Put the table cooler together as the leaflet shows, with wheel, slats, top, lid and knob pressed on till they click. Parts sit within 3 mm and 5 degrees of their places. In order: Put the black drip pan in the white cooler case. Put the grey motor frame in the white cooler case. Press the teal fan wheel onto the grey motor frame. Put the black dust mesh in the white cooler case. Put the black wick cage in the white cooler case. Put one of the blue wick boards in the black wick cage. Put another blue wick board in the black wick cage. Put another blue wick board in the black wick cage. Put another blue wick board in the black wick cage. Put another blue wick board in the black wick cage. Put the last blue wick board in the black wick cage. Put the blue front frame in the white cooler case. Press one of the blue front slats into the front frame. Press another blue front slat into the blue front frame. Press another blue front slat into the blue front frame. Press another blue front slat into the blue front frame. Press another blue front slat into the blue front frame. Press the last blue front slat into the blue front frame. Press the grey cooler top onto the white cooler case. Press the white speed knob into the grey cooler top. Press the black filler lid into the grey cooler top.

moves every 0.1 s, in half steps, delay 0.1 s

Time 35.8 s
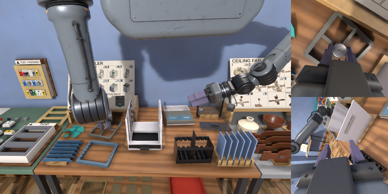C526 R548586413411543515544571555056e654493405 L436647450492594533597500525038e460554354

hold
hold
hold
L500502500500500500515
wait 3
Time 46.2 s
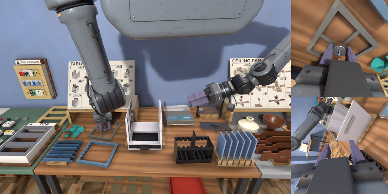C526 R548586413411543515544571555056e654493405 L436648450496598518403501475038e469553366

L499478494
L498460480
L498446450e508498430
L498436423501502503500e507494401
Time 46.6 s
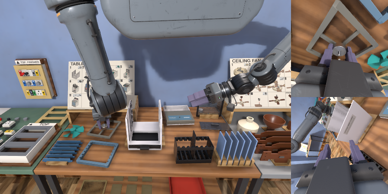C526 R548586414411543515544571555056e654493405 L436640445496598518403500475038e471553358

L500426420506506506500e513486391
L506420436512510507500e520478395
R500500500502500501500 L512414461518514513500e516474402
R500500500 L516410482525518517500e508470411
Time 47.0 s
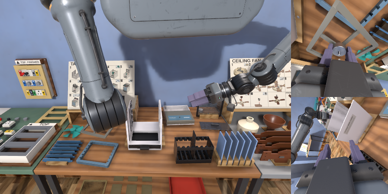C526 R548587413411543515544571555056e654494405 L437623431491596526402495482038e474549335

L518412494526520518500e500470420
L518418502526520518500e497470432
L520422510528520519500e494472440
L523424512528520519500e493472446
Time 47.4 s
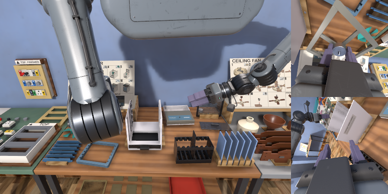C526 R548587413411543516544571555056e654494405 L441604431483587547401484495038e474542319

L528428512526520518500e494472452
L534434514526520518500e496472457
L541440513526520518500
L545446514526520518500
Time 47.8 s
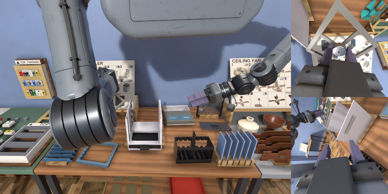C526 R548587413411543516544571555056e654494405 L448589434480573566405470505038e473536310

L553454516526520518500
L564460518528520519500
L575470520528520519500
L579480520526520518500
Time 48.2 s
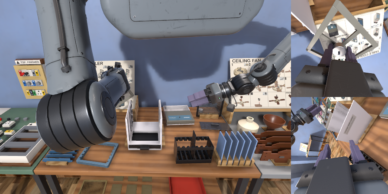C526 R548587413411543516544571555056e654494405 L462581437482555582412454511038e474532305

L575486520526520518500
L569490517526520518500
L563492513526520518500
L555492510526520518500
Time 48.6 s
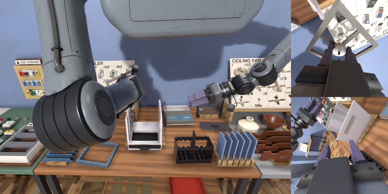C526 R548587413411543516544571555056e654494405 L478578441488535593422439513038e472533305

L549494509526522518500
L542496507526522518500e457520513
L537498504526520518500e455520517
L534500502526520518500
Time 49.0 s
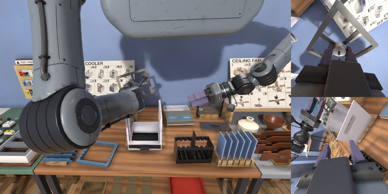C526 R548586413411543516544571555056e654494405 L487577443500515599433426511038e464537308

L532502501525520520500e470518519
L531506500526520518500e475518522
L531512500525520517500
L526516500521516515500
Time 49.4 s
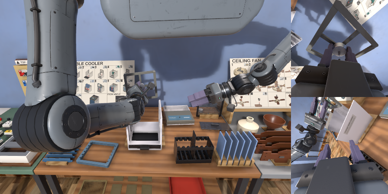C526 R548586413411543516544571555056e654493405 L494579443514497599446416505038e457541313

L516520500513510510500
L507520500
L502512501502502501500
hold
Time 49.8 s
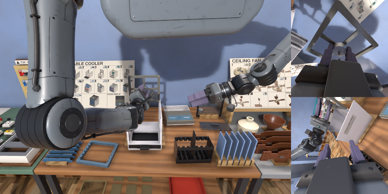C526 R548587413411543516544571555056e654494405 L497583442519491598450413502038e455543316

hold
hold
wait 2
L501500498
hold
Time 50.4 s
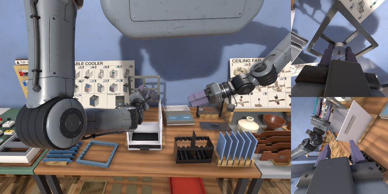C526 R548587413411543516544571555056e654494405 L497583443519491598450413502038e455543316

hold
hold
L502504501
L502510501
L500514500
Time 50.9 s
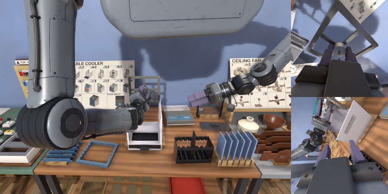C526 R548587413411543516544571555056e654494405 L497584442519491598450413502038e455543317

L500524500
L500554500
L500584500
L499598502500500500500
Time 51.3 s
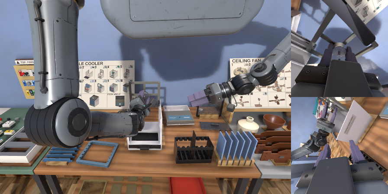C526 R548587413411543516544571555056e654494405 L497595442519491598450413502038e457546322

L502600501
L500600500
L500594500
L502568501
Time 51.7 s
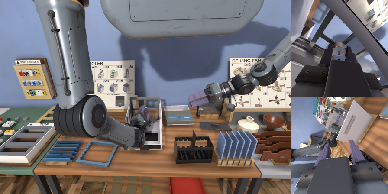C526 R548587413411543516544571555056e654494405 L497617442519491598450413502038e462551337

L501536503
L500514500
hold
L500500500
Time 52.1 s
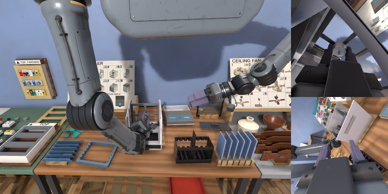C526 R548587413411543516544571555056e654494405 L497622442519491598450414502038e464552342

hold
hold
hold
L500502500
hold
hold
L500502500500500500515
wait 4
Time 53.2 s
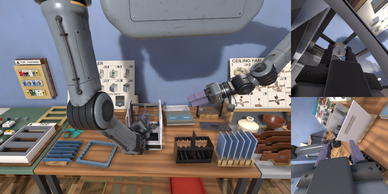C526 R548587413411543516544571555056e654494405 L497622442519491598450414502040e464552342

L499502502
L496502491
L494502471
L491502443496502502497
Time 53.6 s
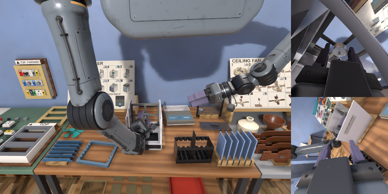C526 R548586413411543516544571555056e654494405 L496622441519491598450414502053e463552340

L490500417490504505500
L488498397482504510500
L491496389478506512500e456456396
L484492392474508512500e446448401
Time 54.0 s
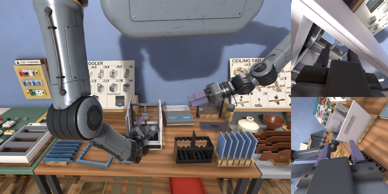C526 R548586413411543515544571555056e654494405 L494622422522502597455412513050e456545320

L471488398471508513500e441438405
L451486411472508516500
L426484433471508517500
R499500502 L406480461469508516500
